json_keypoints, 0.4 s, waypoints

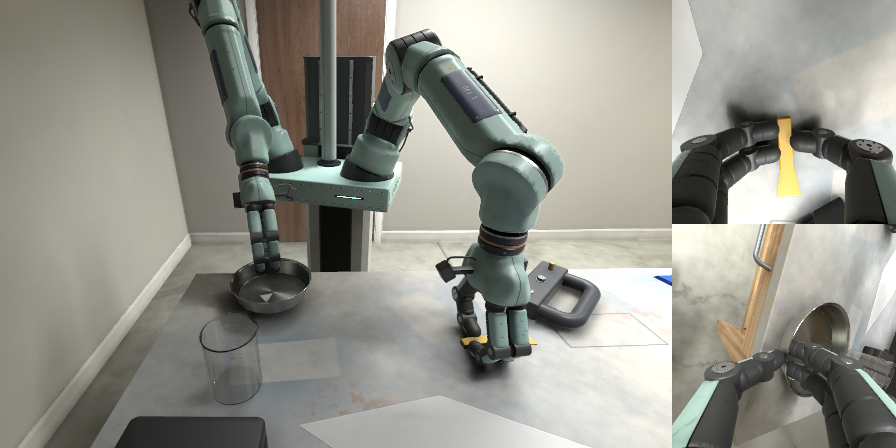R 625 72 34, 48 32 -82, 68 45 57, 0, tips 0 -10 175, 15 11 178, -15 11 178. L 706 481 1, 0 0 -100, -90 -44 0, 10, tips 0 18 157, 15 -14 159, -15 -15 159. Camera 1185 387 411, -87 -26 -42, -28 96 0
{"right": {"points": [567.4, 34.4, 132.6, 617.8, 67.8, 28.4, 631.5, 76.8, 39.9], "thumb": [0.0, -9.9, 175.4], "index": [15.2, 11.2, 177.7], "middle": [-15.2, 11.4, 177.6]}, "left": {"points": [705.9, 481.5, 121.1, 692.7, 474.8, 1.1, 719.9, 488.1, 1.1], "thumb": [0.0, 18.2, 157.4], "index": [15.2, -14.4, 159.0], "middle": [-15.2, -14.9, 159.0]}}

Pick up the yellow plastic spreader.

{"right": {"points": [567.5, 34.3, 138.5, 618.0, 67.7, 34.5, 631.9, 76.9, 46.1], "thumb": [0.0, 15.8, 159.5], "index": [15.2, -12.5, 166.7], "middle": [-15.2, -11.8, 166.0]}, "left": {"points": [705.2, 481.4, 125.7, 696.4, 477.0, 5.7, 714.4, 485.7, 5.8], "thumb": [0.0, 1.9, 147.7], "index": [15.2, -0.3, 152.3], "middle": [-15.2, -0.7, 152.3]}}
